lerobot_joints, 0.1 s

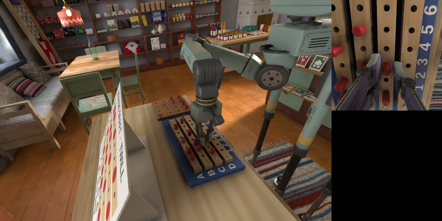R joints 28 108 -80 124 -69 89 -13, 532 232 70, 0 0 -100, -94 -34 0, 19. Torso joints 618. Base. Camera 604 660 472, 11 -83 -54, -99 -6 -11
{"j1.pos": 28.0, "j2.pos": 107.7, "j3.pos": -79.5, "j4.pos": 123.5, "j5.pos": -69.3, "j6.pos": 88.8, "j7.pos": -12.6, "grip.pos": 16, "t1.pos": 618.0, "forward.pos": 0.0, "left.pos": 0.0, "turn_left.pos": 0.0}

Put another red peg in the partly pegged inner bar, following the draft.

{"j1.pos": 28.1, "j2.pos": 107.8, "j3.pos": -79.4, "j4.pos": 123.6, "j5.pos": -69.4, "j6.pos": 88.7, "j7.pos": -12.4, "grip.pos": 19, "t1.pos": 618.4, "forward.pos": -0.1, "left.pos": -0.1, "turn_left.pos": 0.0}
